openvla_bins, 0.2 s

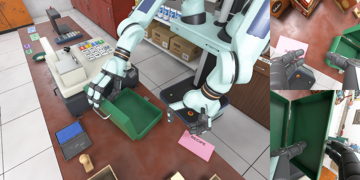R -125 44 580, -40 91 8, -43 -11 -90, 54, tips 0 -39 177, 15 39 178, -15 37 178. L 182 131 587, -26 68 68, -93 -36 0, 65, tips 0 45 172, 15 -43 174, -15 -44 173. Camera 625, -5 -69 -72

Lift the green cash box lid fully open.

125 133 129 127 128 128 90 128 128 128 128 128 128 128 128 128 134 128 123 132 108 95 110 128 128 128 128 128 128 128 128 128
